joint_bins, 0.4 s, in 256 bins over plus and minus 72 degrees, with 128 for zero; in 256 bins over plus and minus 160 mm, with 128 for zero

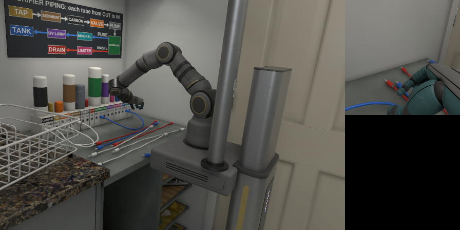R joints 11 45 15 87 114 -79 9, 528 -172 101, 43 -54 -73, -77 -63 1, 10, tips 12 23 105, 13 56 105, 5 36 61. Torso joints 580. Base. Camera -332 924 447, 49 -84 -26, -85 -52 9

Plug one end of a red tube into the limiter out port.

135 142 122 107 142 112 136 33 128 128 128 128 128 128 128 128 128 128 128 128 128
